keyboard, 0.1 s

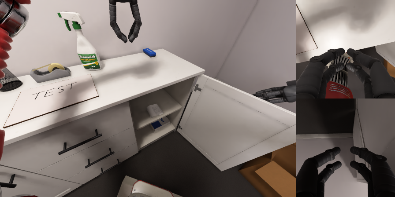R 593 361 384, -31 76 56, -87 0 -48, 20, tips 19 -18 147, 18 18 147, -18 18 147, -18 -18 147. L -74 87 408, 0 100 0, 97 0 24, 4, tips 18 10 147, 18 -10 147, -18 -10 147, -18 10 147. Head 16 44. Camera 1118, 0 70 72, 100 0 0

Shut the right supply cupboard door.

R> f4 w1
